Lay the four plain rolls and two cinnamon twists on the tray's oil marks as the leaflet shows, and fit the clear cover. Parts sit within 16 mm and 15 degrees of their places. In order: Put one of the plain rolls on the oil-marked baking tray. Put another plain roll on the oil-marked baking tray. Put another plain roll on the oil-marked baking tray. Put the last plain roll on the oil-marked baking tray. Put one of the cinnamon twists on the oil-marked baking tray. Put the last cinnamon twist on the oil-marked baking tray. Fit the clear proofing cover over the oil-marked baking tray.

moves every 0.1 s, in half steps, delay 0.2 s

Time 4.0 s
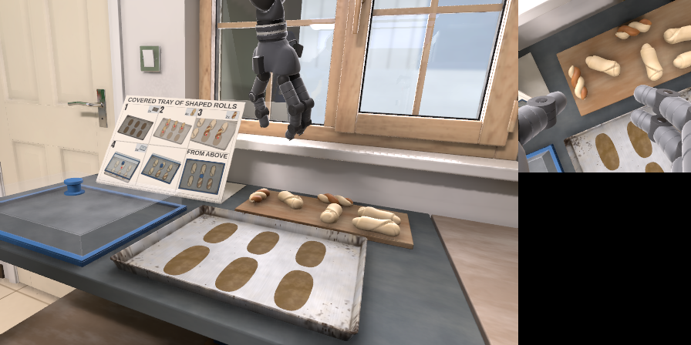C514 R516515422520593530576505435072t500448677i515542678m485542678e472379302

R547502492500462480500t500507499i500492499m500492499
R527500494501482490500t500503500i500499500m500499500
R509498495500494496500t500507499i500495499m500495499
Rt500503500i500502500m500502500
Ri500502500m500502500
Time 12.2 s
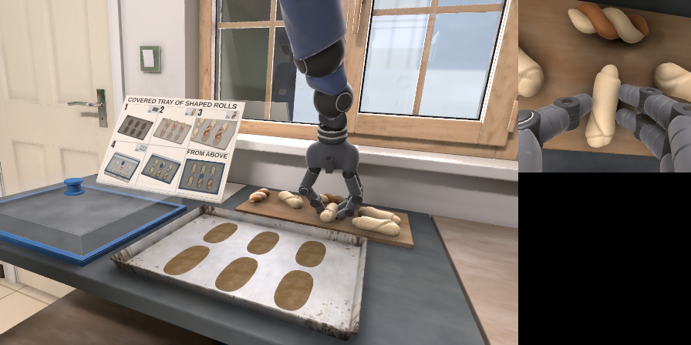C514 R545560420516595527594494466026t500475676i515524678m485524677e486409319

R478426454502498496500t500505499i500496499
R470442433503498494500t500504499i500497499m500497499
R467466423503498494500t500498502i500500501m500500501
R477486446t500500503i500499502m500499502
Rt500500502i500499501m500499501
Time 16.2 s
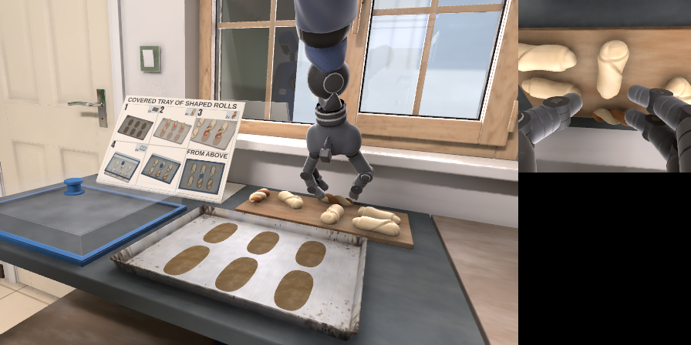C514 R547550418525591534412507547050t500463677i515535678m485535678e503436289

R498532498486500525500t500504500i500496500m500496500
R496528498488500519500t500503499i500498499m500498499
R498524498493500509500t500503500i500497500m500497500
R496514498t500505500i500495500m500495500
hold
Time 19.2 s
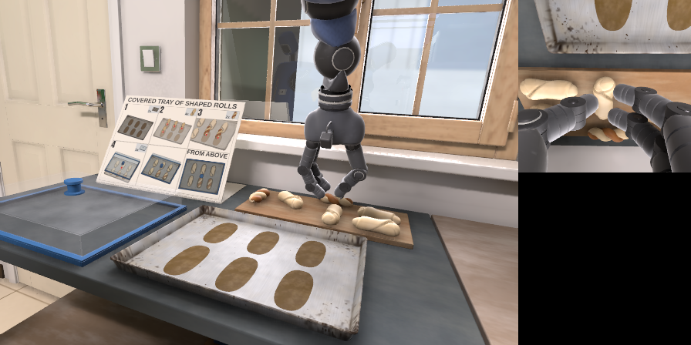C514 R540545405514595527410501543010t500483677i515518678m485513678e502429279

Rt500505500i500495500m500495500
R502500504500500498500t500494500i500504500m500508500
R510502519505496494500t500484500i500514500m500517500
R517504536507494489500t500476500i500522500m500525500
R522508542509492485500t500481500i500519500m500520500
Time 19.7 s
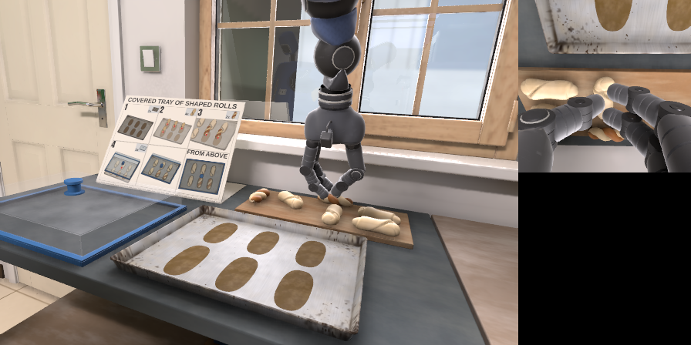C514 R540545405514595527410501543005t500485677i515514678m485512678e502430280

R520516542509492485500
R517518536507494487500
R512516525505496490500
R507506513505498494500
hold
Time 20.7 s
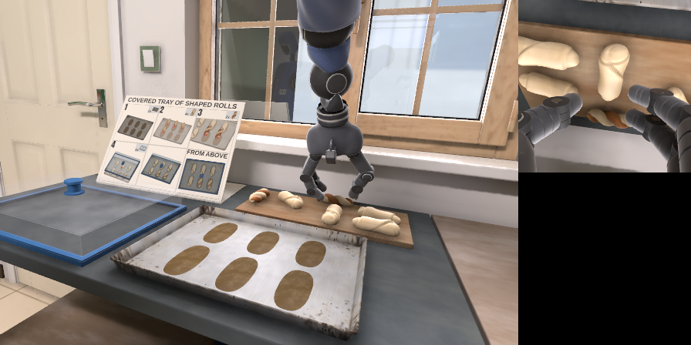C514 R546550417524590536407510536050t500463677i515536678m485535678e503434285

R498508500489500509500
R498508498489500509500
R496506498489500509500
R496506498489500509500
R498506500489502511500
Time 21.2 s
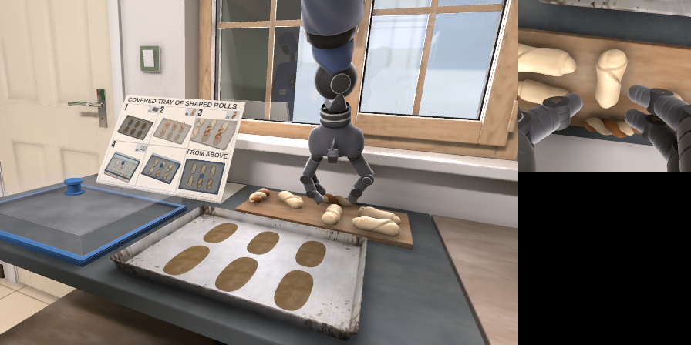C514 R546553417517594529407506536050t500463677i515536678m485535678e503438292

R498508500489502511500
R498508498487500509500
R496506498487500509500
R498506498487500509500
R498508498489500511500
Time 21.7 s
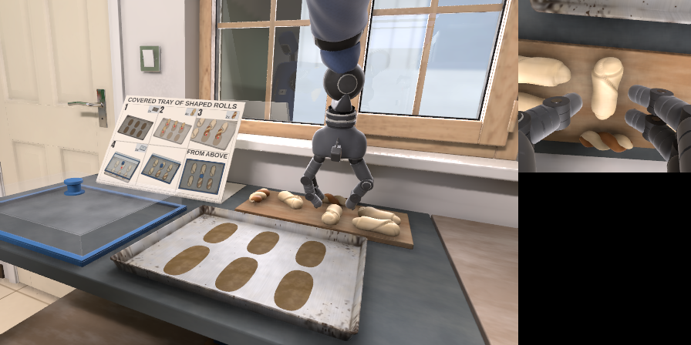C514 R545556417508598517407501536050t500463677i515536678m485535678e502444301

R498510498491502507500
R498508498494502503500
R498506498496500502500
R496508498
R498506498498500502500
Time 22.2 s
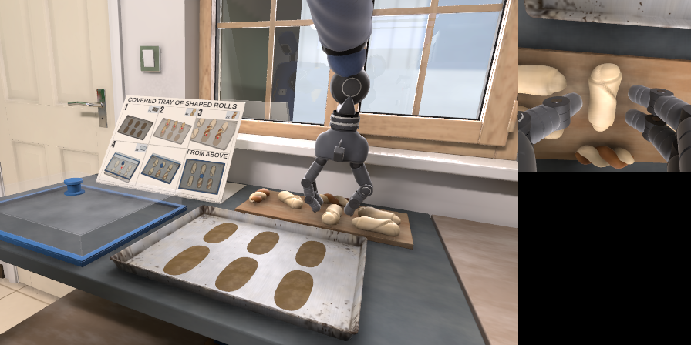C514 R545559417502599510407498536050t500463677i515536678m485535678e502451309

R498504496
R498504498
R498504498
R498502498
R498502496
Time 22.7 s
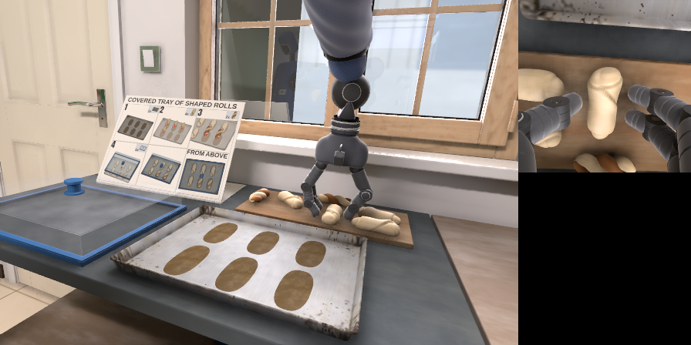C514 R545562417500600509407497536050t500463677i515536678m485535678e501453310

R498502498
R496502498
R496496498
hold
hold
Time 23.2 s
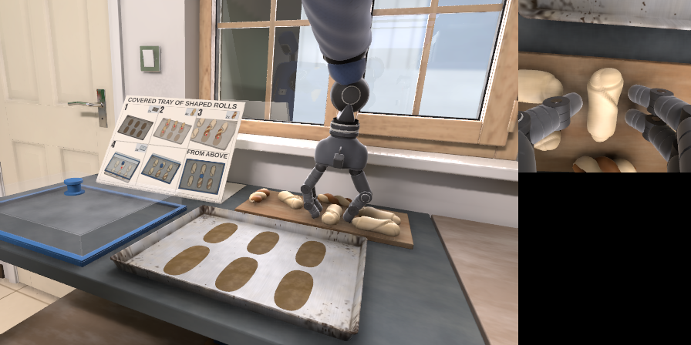C514 R545562417501600509407497536050t500463677i515536678m485535678e501453310

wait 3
R498494498t500501500i500499500
Rt500504499i500497499m500497499
Rt500507499i500494499m500495499
R498498496t500508498i500494499m500494499
Rt500503501i500496501m500497501
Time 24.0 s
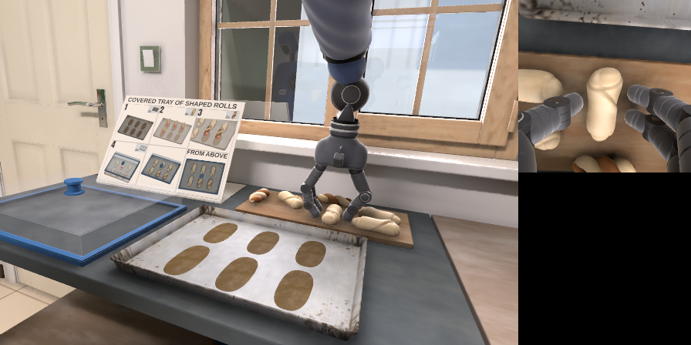C514 R545562417501600509407497536042t500468676i515532677m485532677e501453310

Rt500503501i500497501m500497501
Rt500502501i500496501m500497501
Rt500504500i500499500m500495500
Rt500499500m500495500
Rm500495500
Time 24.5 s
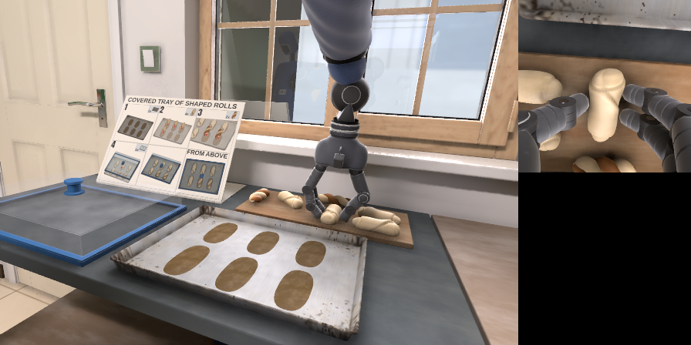C514 R545562417501600509407497536035t500471677i515529679m485528678e501453310

Rt500502500i500497500m500499500
Rt500506499i500495499m500499499
Rt500510497i500493498m500497498
Rm500495498
R498496498t500508498i500493498
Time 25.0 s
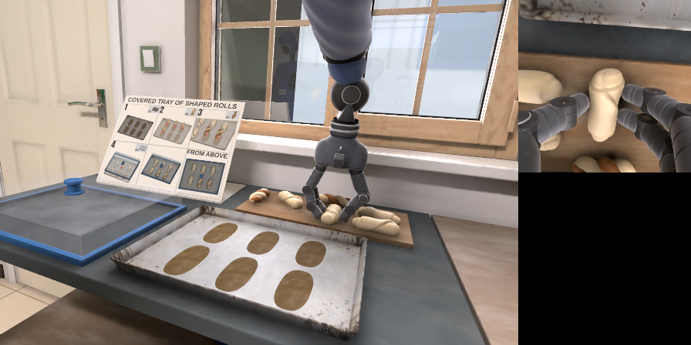C514 R545562417501600509407497536032t500472676i515528678m485526678e501453310

Rm500495499
hold
Rm500495499
hold
hold
R498466496
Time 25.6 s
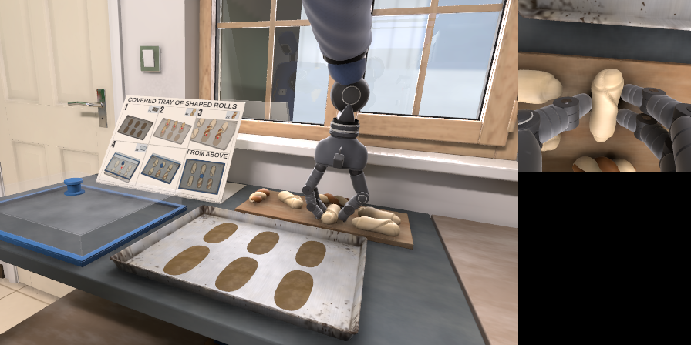C514 R545562417500600509407497536029t500474676i515527678m485524678e501453310

R497436492502500498500
R488424475507500495500
R480432458509500491500
R473440441511500489500
R466460429515498487500
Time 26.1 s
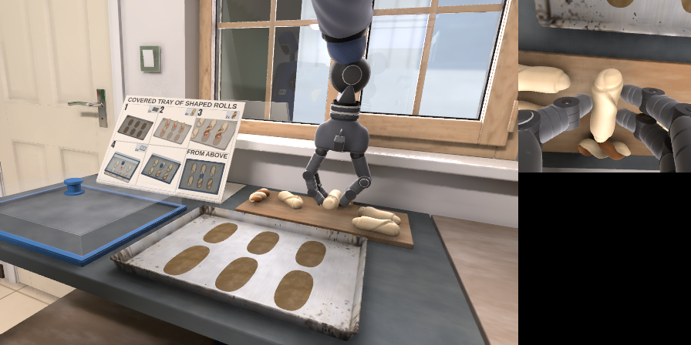C514 R543549413505599513407500536028t500475676i515526678m485524677e502441300

R460476412515498487500
R455492401515498487500
R453502397515500485500
R456514406515500487500
R463524418513498489500
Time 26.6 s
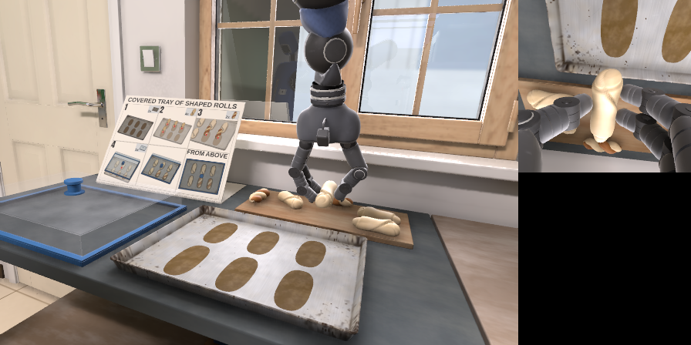C514 R532545388520594527407509536027t500475676i515526678m485524677e500423268

R475534445511498493500
R485538468509500495500
R493526487
R494508495
hold
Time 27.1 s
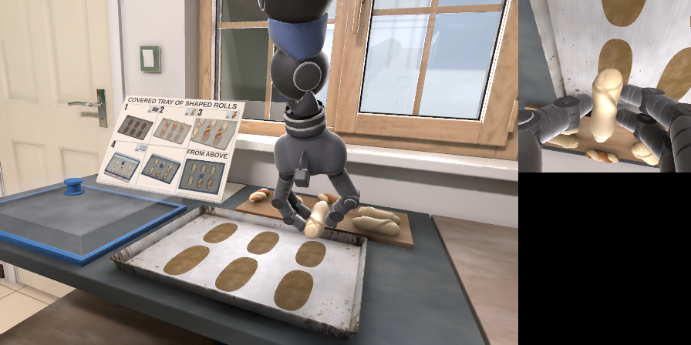C514 R528553378525591534408511537027t500475676i515526678m485524677e498420253

hold
hold
R500498500
R500500502
R500500502
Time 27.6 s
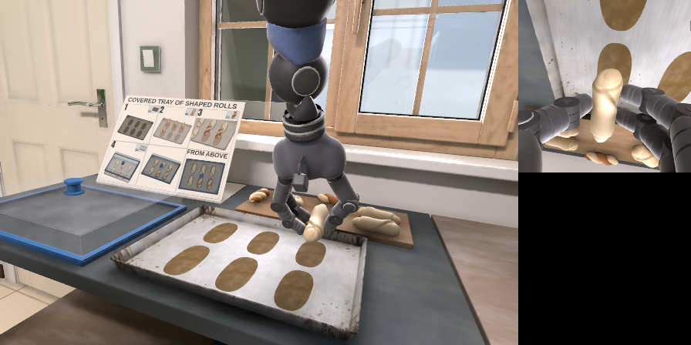C514 R527553378525591534408511537027t500475676i515526678m485524677e498420253

hold
hold
R496510500489500511500
R496526500476500524500
R498534504469500529500
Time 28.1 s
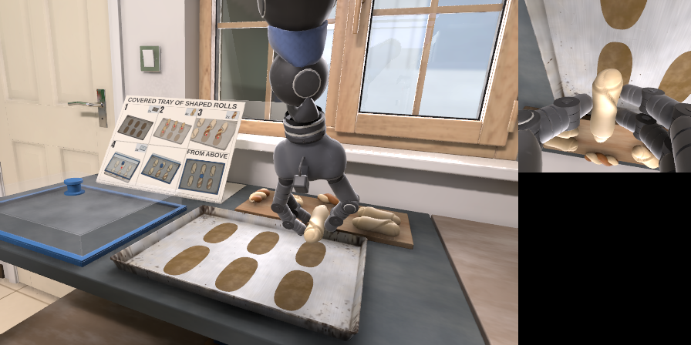C514 R527554378522592531407510536027t500475676i515526678m485524677e499421256

R498534504469500529500
R498528502478500522500
R496524500487502513500t500505499i500495499
R496514498t500502500i500498500m500499500
R498504498t500499500i500501500m500501500
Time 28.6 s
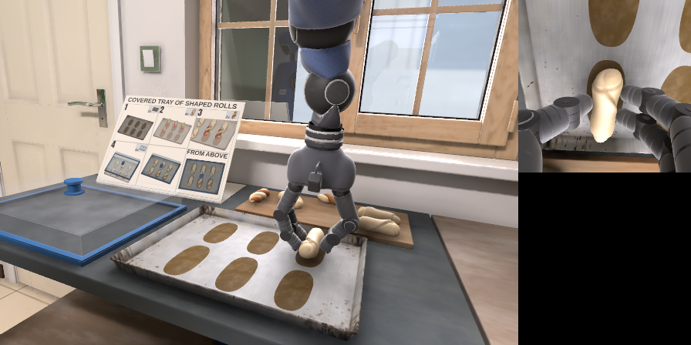C514 R527563378501599511407497536027t500475676i515526678m485524677e502427273

R500498498498500500500t500498500i500502500m500502500
Rt500497500i500504500m500504500
Rt500496500i500505500m500505500
Rt500490500i500508500m500510500
hold
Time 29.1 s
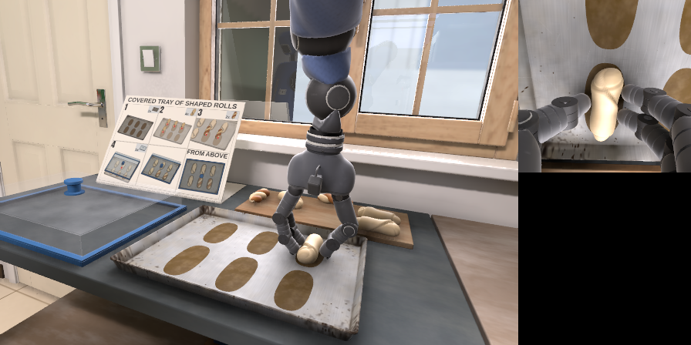C514 R527564378500600509407497536037t500470676i515531678m485529678e502427275

hold
R496496496m500503500
Rt500499500
hold
R498496498
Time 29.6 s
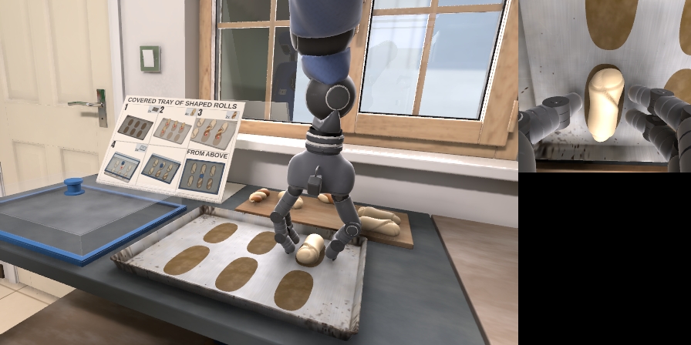C514 R526564378501600509407497536051t500462676i515536678m485536678e502427274

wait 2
R498468498
R498436502502498500500
R498416520504488498500
R496416542508478497500e497492506
R495438572512468495500t500501500i500499500m500499500
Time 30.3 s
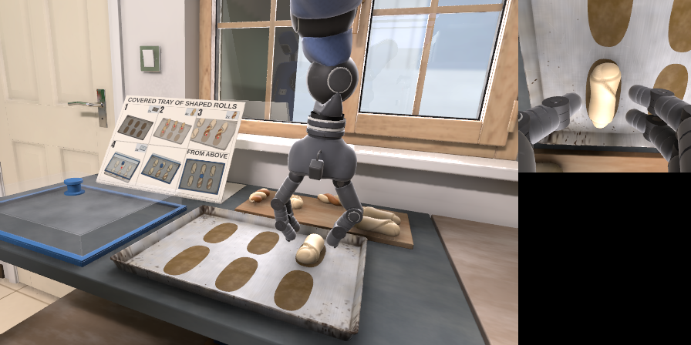C514 R526553379501599511406497533051t500462676i515536678m485536678e500423272

R496458592515460493500
R494480604517458492500
R494490606517460490500
R492496604517460488500
R492498604519460486500
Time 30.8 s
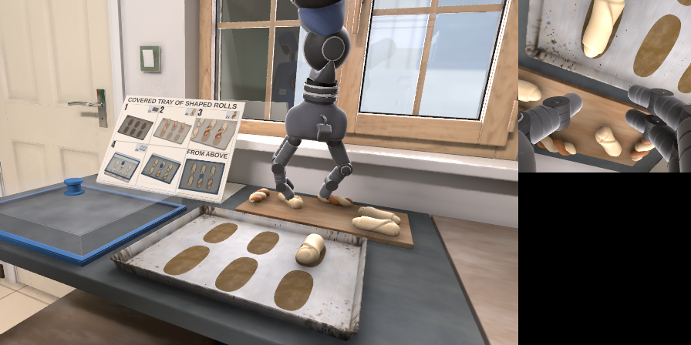C514 R526544404501597523400501499050t500463676i515535678m485536678e501425281

R494500604519460486500e507548551
R495502600519462486500
R494508588517466486500
R495514574515472485500
R497522554511480489500
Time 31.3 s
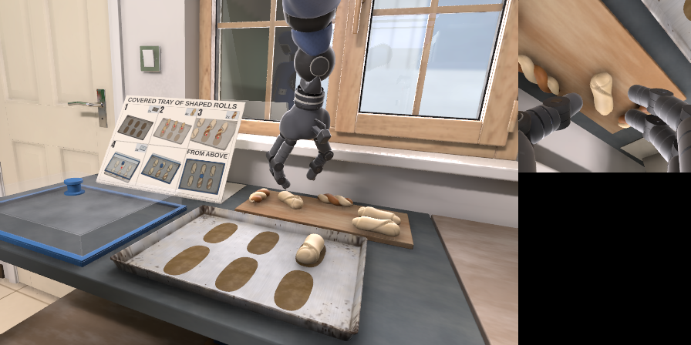C514 R524546431501593538408515465050t500463676i515535678m485535678e502435294

R497526534509486493500
R499516514
R498502502
hold
hold
